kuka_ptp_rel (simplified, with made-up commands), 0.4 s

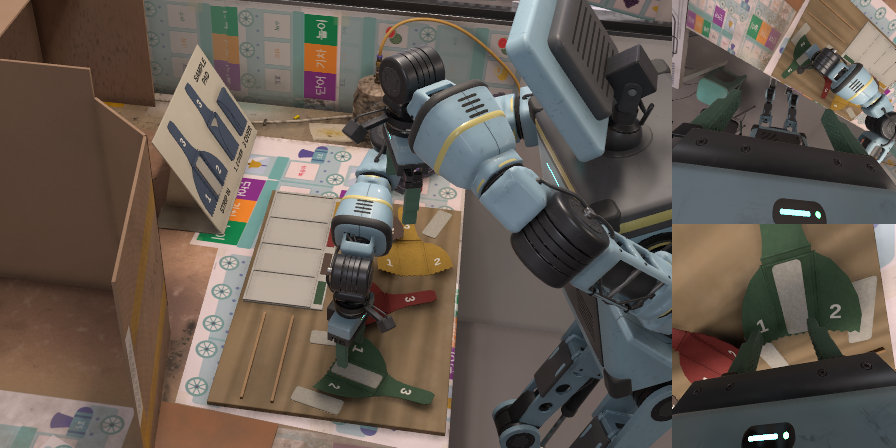R joints 89 18 -100 83 76 -75 -76, 470 -71 818, -2 -2 -100, 58 81 -3, 61. L joints 146 17 -93 77 -54 106 -116, 433 68 1326, 0 0 -100, 0 -100 0, 110. Torso joints 482. Base. Camera 735 1190 2251, -13 -75 -65, -99 16 3

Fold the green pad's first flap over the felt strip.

R: PTP_REL {A1 0.38, A2 2.09, A3 0.17, A4 0.49, A5 0.51, A6 -0.74, A7 -1.79}
R: GRIP(108.8)
L: PTP_REL {A1 -0.05, A2 -0.01, A3 -0.02, A4 -0.06, A5 -0.03, A6 0.00, A7 -0.06}
